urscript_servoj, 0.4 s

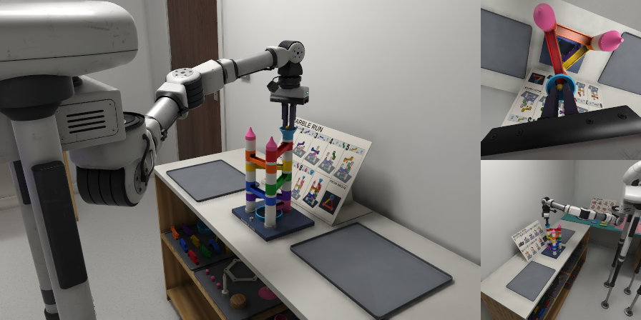R joints -45 106 90 50 78 100 149, 866 215 325, 0 0 -100, -42 91 0, 11. Torso joints 663. Base. Camera 47 -677 662, 54 76 -35, 81 -58 -2
servoj([-0.7807, 1.8460, 1.5789, 0.8725, 1.3556, 1.7405, 2.6028])
rq_move(231)
set_torso([0.663])
set_base([0.000, 0.000, 0.0000])

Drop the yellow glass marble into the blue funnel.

servoj([-0.7858, 1.8409, 1.5800, 0.8825, 1.3568, 1.7342, 2.5979])
rq_move(196)
set_base([0.000, 0.000, 0.0001])
